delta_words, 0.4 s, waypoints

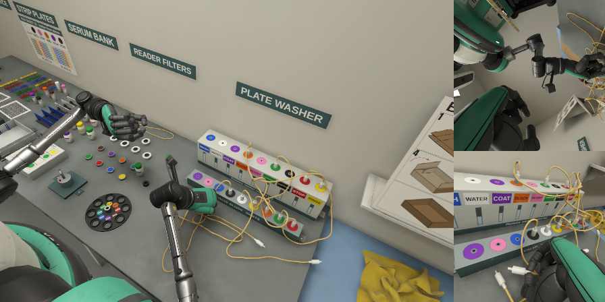R -32 716 475, -7 94 33, 98 0 20, 0, tips 17 37 106, 19 52 108, 7 45 63, -10 43 56, -22 42 51. L -195 476 564, 99 -10 4, -4 0 100, 6, tips 17 -32 106, 18 -62 108, 6 -44 74, -10 -40 66, -21 -39 59. Base. Camera 754, 5 70 71, 100 -7 0

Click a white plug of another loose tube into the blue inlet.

R right 42 up 55 near 66 tipnear 15 ccw 29 tipright 8t503517490i504484488m500500501r500500499l501499501 L right 1 tipaway 0 close 1t500500500i500500500m499500500r500500500l500500500 B500500500
